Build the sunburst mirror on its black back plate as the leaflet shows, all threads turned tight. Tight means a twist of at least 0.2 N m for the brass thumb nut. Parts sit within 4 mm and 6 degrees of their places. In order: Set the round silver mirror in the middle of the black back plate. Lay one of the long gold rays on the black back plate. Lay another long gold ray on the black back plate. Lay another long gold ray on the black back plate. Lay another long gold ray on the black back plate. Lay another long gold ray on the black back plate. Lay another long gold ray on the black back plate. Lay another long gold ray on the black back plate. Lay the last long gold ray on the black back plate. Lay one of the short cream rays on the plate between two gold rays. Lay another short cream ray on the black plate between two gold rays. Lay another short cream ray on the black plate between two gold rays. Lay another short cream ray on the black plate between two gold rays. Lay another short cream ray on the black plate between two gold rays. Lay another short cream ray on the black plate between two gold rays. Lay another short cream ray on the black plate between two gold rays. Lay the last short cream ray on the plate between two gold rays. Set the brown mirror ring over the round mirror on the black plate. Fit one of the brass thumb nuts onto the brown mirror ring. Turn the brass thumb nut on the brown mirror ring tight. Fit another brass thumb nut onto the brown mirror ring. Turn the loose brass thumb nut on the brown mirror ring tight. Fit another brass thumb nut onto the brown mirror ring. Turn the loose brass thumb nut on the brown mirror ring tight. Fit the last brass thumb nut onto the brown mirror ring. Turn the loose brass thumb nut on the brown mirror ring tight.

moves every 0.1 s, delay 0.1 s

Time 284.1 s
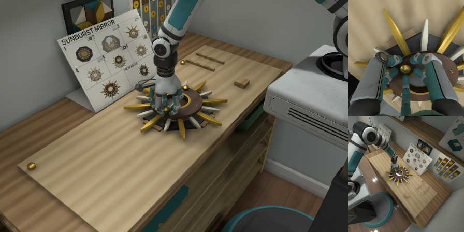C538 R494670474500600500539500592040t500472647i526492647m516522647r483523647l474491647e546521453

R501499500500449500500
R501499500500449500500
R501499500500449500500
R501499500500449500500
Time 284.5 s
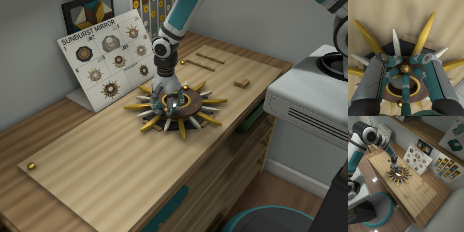C538 R495670474500600501463500593040t500472647i526492647m516522647r483523647l474491647e546521453

R501499500500450500500
R502499500500450500500
R502499500500449500500
R501499500500449500500
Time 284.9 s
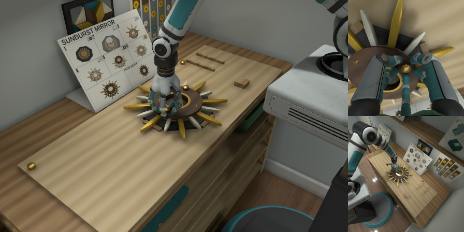C538 R495670474500600500413500549040t500472647i526492647m516522647r483523647l474491647e546521453

R501499500500449500500
R501499500500449500500
R501498500500450500500
R501498500500450500500
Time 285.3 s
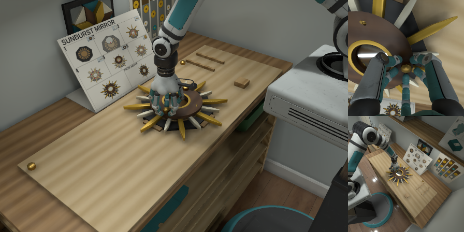C538 R494670474500600500407500464040t500472647i526492647m516522647r483523647l474491647e546521453

R501499500500449500500
R502499500500449500500
R502499500500449500500
R501499500501449500500
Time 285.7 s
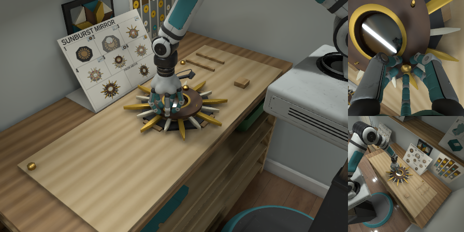C538 R495669474500600500458500409040t500472647i526492647m516522647r483523647l474491647e546521453

R501499500500449501500
R501499500500450500500
R501499501500450500500
R501499500500449500500
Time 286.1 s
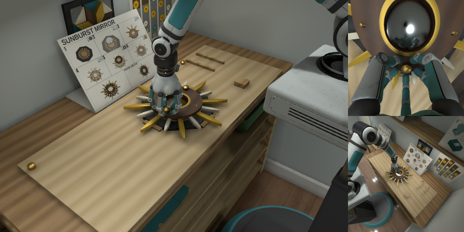C538 R494669474500600500534500406040t500472647i526492647m516522647r483523647l474491647e546521453

R502498500500450500500
R502498500500465501500
R501499500500485501500
hold
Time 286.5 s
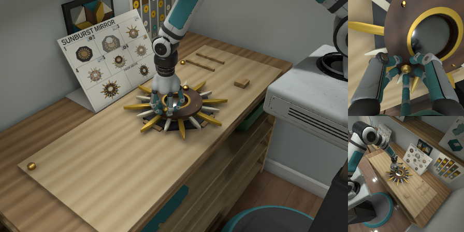C538 R495669475499600500581500442040t500472647i526492647m516522647r483523647l474491647e546521453

hold
R502499500500501500500t500502500i499500500m499499500r501499500l502501500
Rt500505500i496501500m497496500r503496500l505502500
R501499500500501500500t500506500i495501500m497496500r503496500l506502500
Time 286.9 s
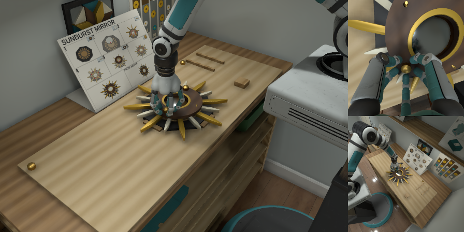C538 R495669474500600500582500442038t500474647i526492647m516522647r484522647l475492647e546521453

Rt500506500i495501500m496496500r503495500l506502500
R501499500500502500500t500506500i495502500m496495500r503495500l506502500
R501499500500504500500t500506500i495502500m497495500r504495500l506502500
R501499500500509500500t500506499i495502499m497495499r504495499l506502499
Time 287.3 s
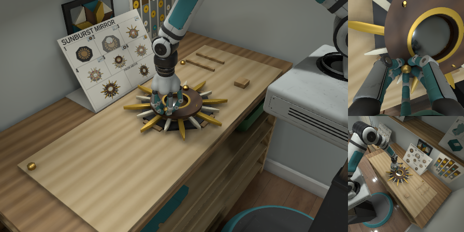C538 R495669474500600500580500440024t500481647i520494647m512517647r487517647l481494648e546521453

R501499500500517500500t500501499i494502500m499499499r501499499l501500499
R502500500500529500500t500505498i495502498m495495497r503495497l507501497
R502500500500540500500t500509496i490504494m492490494r506490494l512503494
R501500500500547501500t500512494i486506491m489486491r510485491l518505490
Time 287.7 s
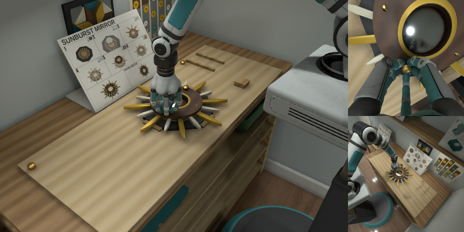C538 R495669474500600500555500416022t500483647i517494648m512515647r488516647l482495648e546521453

R501500500500550500500t500512493i485506490m489486490
R501499500500552500500l517503490
R501499500500552500500i486507491m488487491
R501499500500551500500l517502491
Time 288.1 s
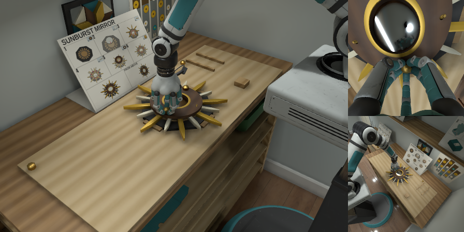C538 R495670475500600500482500402020t500484647i517493646m512514647r490515647l484496647e546521453

R501499500500551500500
R501499500500552500500
R501499500500552500500i486508491m487488491r508486491l517502491
R501499500500551501500
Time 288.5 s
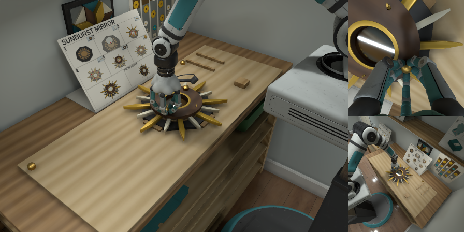C538 R495670474500600500418500443020t500484647i517493646m512514647r490515647l484496647e546521453

R501499500500551501500
R501499500500552500500
R501499500500552500500
R501499500500551500500i486509491m487489491r508486492l517501491
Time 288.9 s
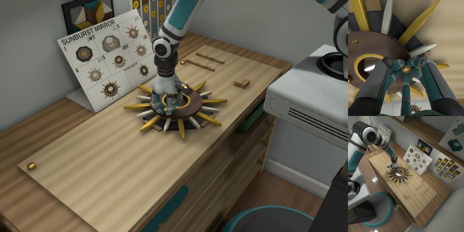C538 R495670474500600500402500518020t500483647i517494646m512514647r490515647l484496647e546521453

R501499500500551500500
R501499500500552501500
R501499501500552501500
R501500501499551500500
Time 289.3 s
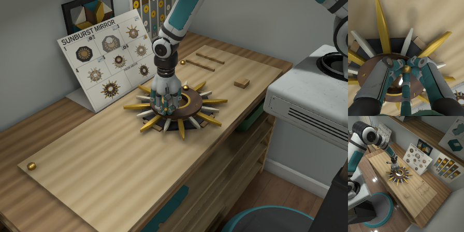C538 R495670474500600501443499582020t500483647i517494647m511515647r489515647l484495647e546521453

R501500501500551500500
R501500501500552501500
R501500501500552501500
R501500501500552501500i486510491m487489491l518499491
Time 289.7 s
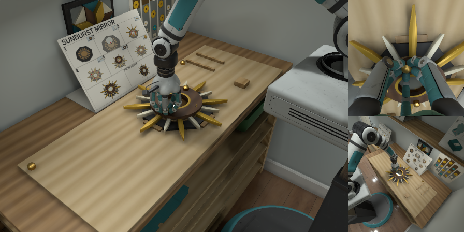C538 R495670474500600500517500599020t500483647i517494647m511514647r489515647l484495647e546521453

R501500501500552500500
R501500501500552500500
R502500501500551501500
R502500501501551501500
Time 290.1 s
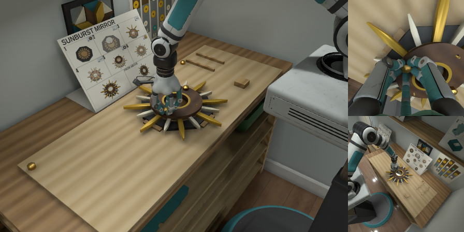C538 R494670474500600500582500558020t500483647i517494647m511515647r489515647l484495647e546522453

R502500501500552500500
R502500501500551500500
R502500501501536500500
R502500500501515500500
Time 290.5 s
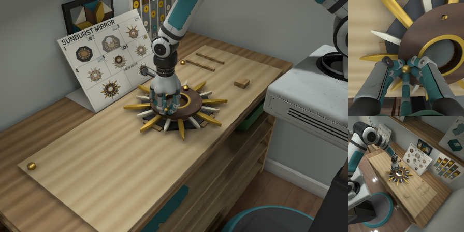C538 R494670474500600500599500487020t500483647i517494647m511515647r489515647l484495647e546521453

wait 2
Rt500508496i490506494m492492495r505491495l511500495
Rt500502499i498501499m498498499r501498499l503500499
R502500501500498500500t500499500i501500500m500501500r500501500l499500500
R502500501500494500500
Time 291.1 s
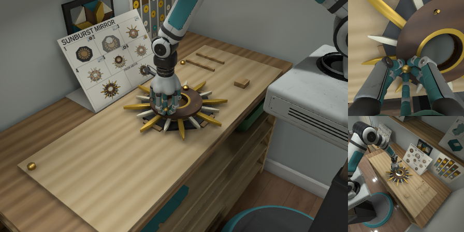C538 R494670474500600500598500481021t500482647i518494647m511515647r488515647l483495647e546521453

R502500500500487500500t500499500i501500500m501501500r500501500l499500500
R502500500501479500500
R502500500501467500500t500496500i503499500m503502500r499504500l497500500
R502500500500457500500t500492499i507498500m505506499r497507499l493498499
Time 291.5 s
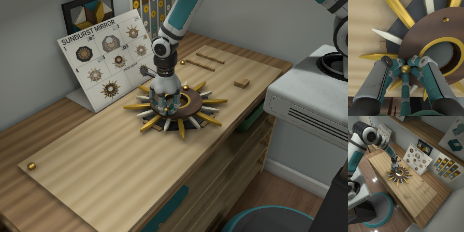C538 R494670474500600500600500505025t500481647i519494647m512517647r486516647l481494648e546521453

R502500500500451500500t500490499i507498500r496509499l492497499
R502500500500449500500t500491500m503504500l495498500
R501499500500448500500t500497500i504498500r499502500l498499500
R501499500500448500500t500501500
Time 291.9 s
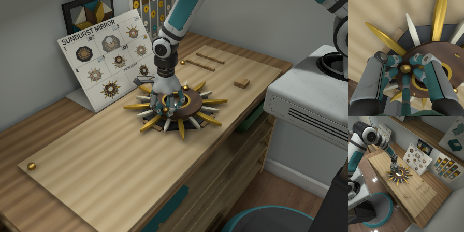C538 R495670475500600501577500564041t500471646i525493646m516522646r483523646l474491647e546521453

R502499500500448500500r501498500l501504499
R502499501500447500500t500502500l501505499
R503499502500447500500i499500500l500510499
R503499502500447499500l498515499
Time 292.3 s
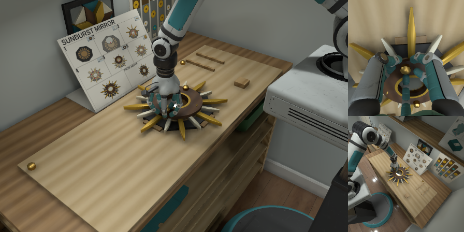C538 R494670474499600500498500600039t500472646i527491646m515522646r484522646l478476646e546521452

R503498503500447499500l496515500
R501499500500447500500l498505500
R501499499500448500500l499500501
R501499499500448500500l499498501
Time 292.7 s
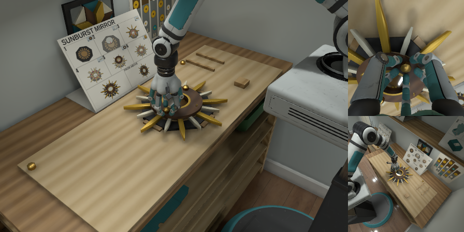C538 R495670475500600500426500568039t500473646i526491646m516522647r484522646l475494646e546521453

R501498500500447500500
R501498501500448500500
R501499500500448500500
R501499500500448500500
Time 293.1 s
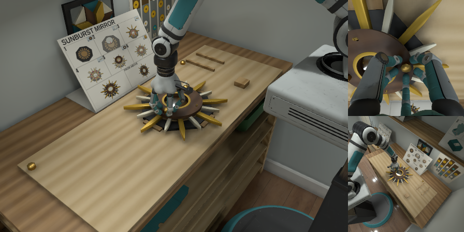C538 R495669474500600500400500495039t500472646i526491646m516522647r484522646l474492646e546521453

R501499500500448500500
R501499500500448501500
R501499500500447501500
R502498500501447500500
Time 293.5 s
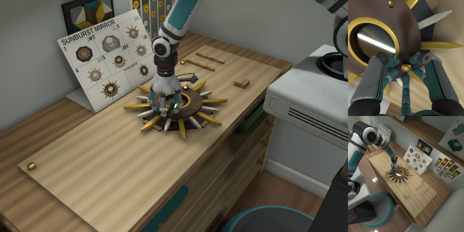C538 R494670474500600500434500425039t500472646i526491646m516522647r484522646l474492646e546521453

R502499500501448500500
R501499500500448500500
R501499500500448500500
R501499500500448500500
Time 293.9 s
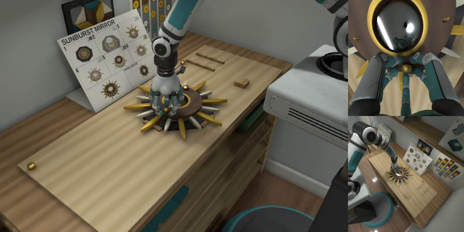C538 R494669474500600500508500400039t500472646i526491646m516522647r484522646l474492646e546521453

R502499500500448500500
R502499500500451500500
R501498500500470500500
R501498500500490500500
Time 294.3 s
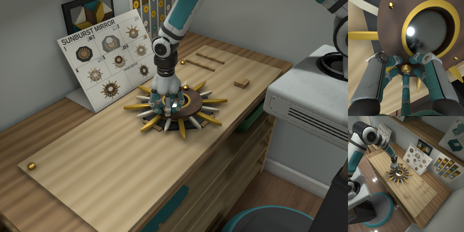C538 R495669474500600500573500432039t500472646i526491646m516522647r484522646l474492646e546521453

R501499500
hold
Rt500501500i499501500m499499500l501500500
Rt500505500i496502500m497496500r502497500l505501500
hold
R501499500500501501500t500505500i496502500m497496500r502497500l505502500
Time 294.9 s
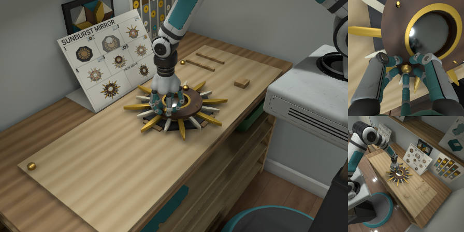C538 R495669474500600500575500434037t500474646i525492646m515521647r484522646l475492647e546521453

Rt500505500i495501500m497496500r502497500l505502500
R502499500500502500500t500505500i495501500m497496500r502497500l505502500
R502499500500504500500t500505500i495501500m497495500r502497500l505502500
R501499500500509500500t500505500i495502500m500500499r502497500l505502500
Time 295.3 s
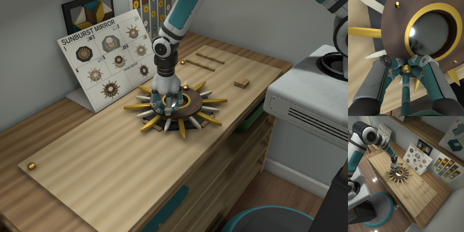C538 R495669474500600500574500433026t500481647i519493647m512517647r487518646l481494647e546521453

R501499500500517500500t500499500i500501500m500500499r503496500l500500499
R501500500500529500500t500505497i492503496m493492495r504494497l509502495
R502501500500540500500t500514492i480507488m485481488r511485489l520505488
R501500500500546500500t500522486i471510478m480474479r516477480l529508479
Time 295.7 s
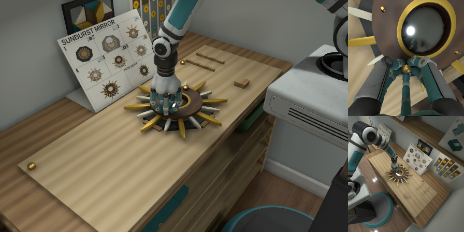C538 R494669474500600500553500415023t500482647i518494647m512516647r489516647l483495647e546521453

R501500500500548500500t500523485i470511476m480473477r517477479l530509477
R501500500500548501500t500520487i473511480m481477481r515480483l527508481
R501500500500548501500t500515491i479510486m483483487r512485489l522505487
R501500500500548500500t500516490i479512484m481483485r511483487l524503485
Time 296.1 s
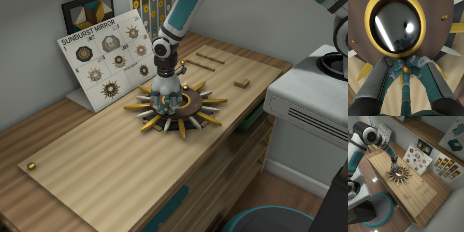C538 R495670475500600500485500401019t500484646i516492646m513513646r490515645l484497646e546521453

R501500499500548500500t500519489i476514483m478481483r512479485l527502483
R500500499500548501500t500521487i474515479m476479480r513477482l530502480
R500500500500549501500t500522486i473516478m475479479r514476481l531503479
R500500500500549500500l531503478
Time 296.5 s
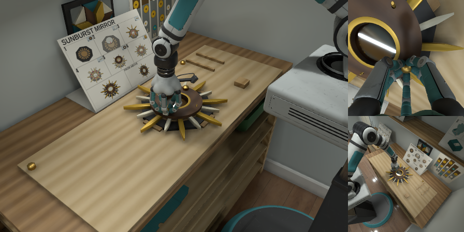C538 R495670474500600500423500436019t500484646i515491646m513512646r491515645l484497646e546521453

R500500500500549500500i473517478r513476481l531502478
R500500500500549501500
R500500500500548501500i473518478m474480479r513475481l532500478
R500500500500549501500
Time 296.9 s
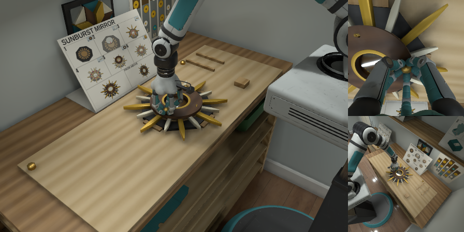C538 R495670474500600500400500505019t500484646i515491646m514512646r491515645l484497646e546522453

R500500500500549500500i474519478m473481479r512475481l532499478
R500500500500549500500
R500500500501549501500i474520478m472482479l533497478
R500500501501547501500
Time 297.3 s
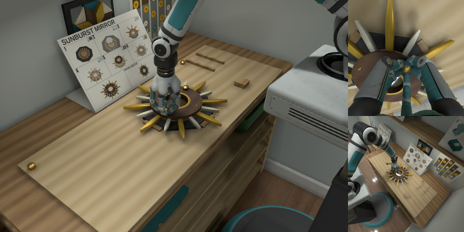C538 R495670474500600500428501570019t500484646i515491646m514511646r492516645l484498646e546522453

R500500501500543501500i475522478m469484479r509473481l533495478
R500500501500535501500t501521486i476523478m468484478r508471480l532498478
R500499502500527500500t501520487i479523480r507469480l526510480
R503499503500516500500t500518488i483520483m472485479r508468479l520522481
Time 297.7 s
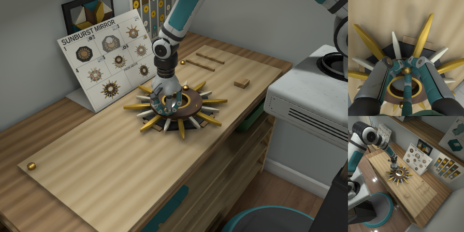C538 R494670473499600500481500598018t500486645i511492644m513509645r492519645l493485643e546522452

Ri483515485m474486481
Rt501519488r508467479
Ri484515486m474487481
Rt500515491i487508491m482487486r509474484l519514486
R506499503499500500500t500505497i496504497m493496496r503491496l507506496
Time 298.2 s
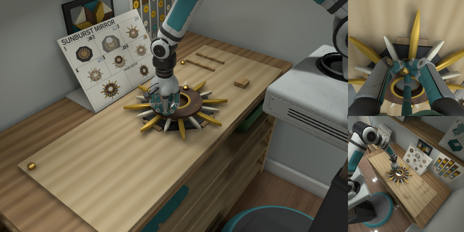C538 R493670474499600501495499600017t500486645i511496643m510509645r492519645l490485644e545522452

R506499503500499500500t500499500i500499500m500501500r500500501l501500500
R505499502500498500500i500501500m500501500r499501500l501500500
R505499502500495500500t500501499i500502499m499502500l501501499
R504500502500487499500t500501499i499502499r498501500l501502499
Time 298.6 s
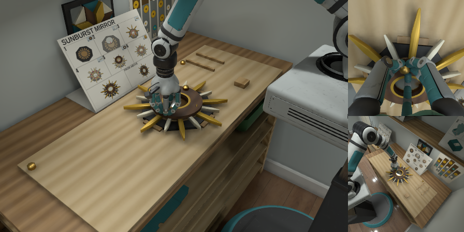C538 R494670474499600500494500600021t500482646i514493645m513509646r492520646l488482645e546521453

R503499501500478499500t500500498i501502498m499503499r498503500l498501499
R503499501500467500500t500495498i506500499m502509499r495505500l491501500
R503498501500459500500t500492499i510498500m504513500r493505501l486504501
R503498501500460500500t500493499i511497501m504510501r494502501l487503501
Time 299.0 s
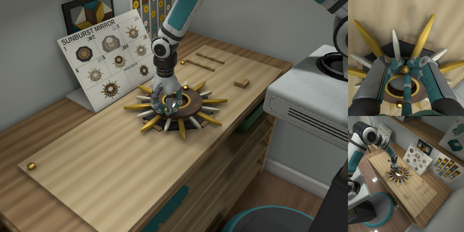C538 R494670474500600500470500596026t500479646i516495645m513512646r490521646l487482645e546521453

R502498501500467500500t500496501i506498502m502505502l493506502
R501498500500481500500t500500501m500501501r499499500l498505501
Rr500498500
Rl500502500
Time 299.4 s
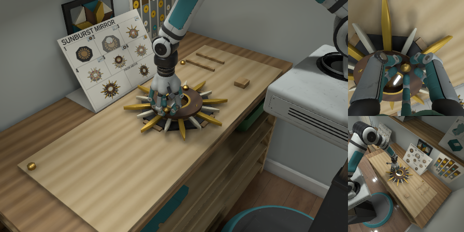C538 R495669475500600500425500566042t500471646i526492646m517523647r484524646l474489646e546521453

hold
Rt500501500i499500500m499499500l501501500
Rt500505500i496501500m497496500r502497500l504502500
Rr502496500
R501499500500501500500t500505500i496501500m497496500r503496500l504502500
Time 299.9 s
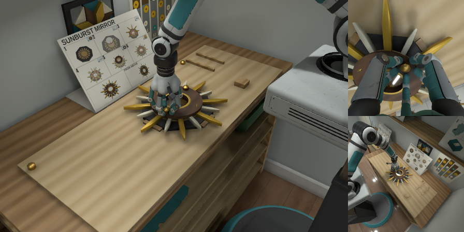C538 R494669474500600500425500566035t500475647i524492646m515520647r485521646l476492646e546521453

R501499500500502500500t500505500i496501500m497496500r503496500l504501500
Rt500505500i496501500m497496500r503496500l504501500
R501499500500503501500t500499500i496501500m497496500r503496500l505501500
R501499500500509501500t500499499i496501500m497495500r503496500l505502500
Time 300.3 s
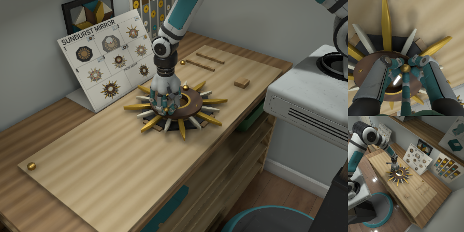C538 R495669474500600500426500568025t500480647i520494646m511516647r488516647l480494647e546521453

R501500500500517500500i496501500m497495500r500499500l500500499
R501500500500530500500t500505498i495502498m496495497r504495497l507502497
R502500500500539500500t500514493i483506489m489486488r511485489l519506489
R502500500500534500500t500521488i475509481m482479479r516477481l530507480
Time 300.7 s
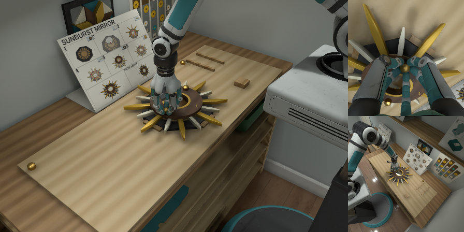C538 R494670474500600500454500589021t500479646i517494647m511512647r490515646l480496647e546521453

R502500500500527500500t500517491i478509485m483483484r511479485l526502484
R501499500500531500500t500519489i477510483m480483482r510477484l528498483
R501499500500536500500t500520488i475513481m477483481r510474482l531495481
R501499500500533501500t500521487i476516480m474484480r508472480l533492480
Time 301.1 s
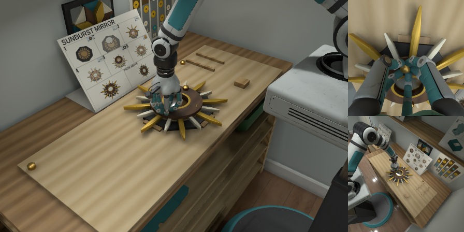C538 R494670474500600500501500600018t500482645i514490645m515507645r497516645l481503645e546522453

R501499500500526501500i477519480m472486480r505470480l533491479
R501498499500514500500i479521481m471488481r502470481l534487480
R501498499501505500500t501521487i481523482m471489482r500469482l534484480
Rt501521487i481525482m471490482l534482480
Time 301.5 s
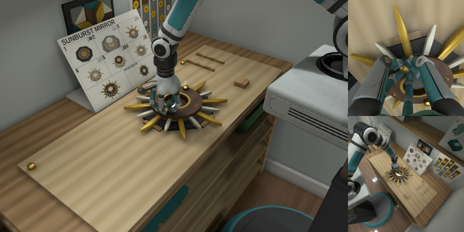C538 R494670475500600500530500595017t500482645i511488644m514505644r500516644l482504644e545522453

R502498499500501501500t501521487i482526481m470491482r498468481l535480479
Rt501521487i482527481r498467481l535478479
Rt501522487i483528481m469492482r497466481
R502498499500502500500t501522486i483530480m468492481r496466480
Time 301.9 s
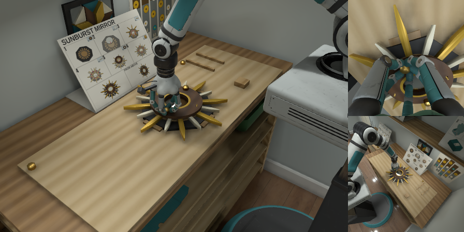C538 R494670475500600500531500595017t500482645i511488644m514505644r500516644l482505644e546522453

R502498499500508500500t501522486m468493481r496465479
R502498500500514500500t501522486i483529481r496464479
R502498499500518500500t502522486m467493481
R502498499500519500500t502522486
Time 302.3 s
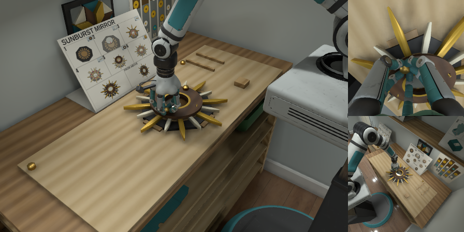C538 R494670475500600500542500591017t500482645i512490644m513506644r500516644l481506644e546522453

R503498499500517500500t502522485i482521482m469493482l537477478
R502499497501514500500t502524484i478495486m488476480r496474487l536481479
R499499497501508500500t501526484i485490492m497474483r506480487l533482480
Rt501526484i486494492m500476486r522483481l531487482
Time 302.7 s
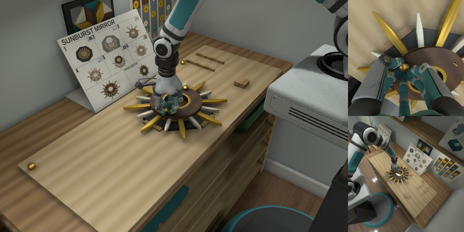C538 R496670475500600500561500579019t500479646i505512635m491511639r484503643l485493645e546521453

Rt501525484i485489493m504484493r524494487l522521481
R498500501t500522487m505488496r523498490l521523482
R498500501500500501500t500498501i508481511m519508513r507519509l492510503
R498500501500506501500i504482510m517505513r509516509
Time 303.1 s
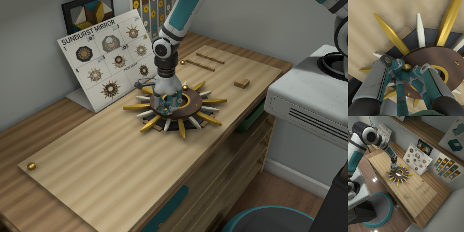C538 R495670474500600500563500578016t500481646i507515636m489504634r484494638l490485643e546521453

R498501502500512501500
R497503502500515501500i500484507m513498508r511506503
R497504500500516501500i499486506m509494504r511499499
R497504499500515501500i498488505m507492503r506501499l500501500
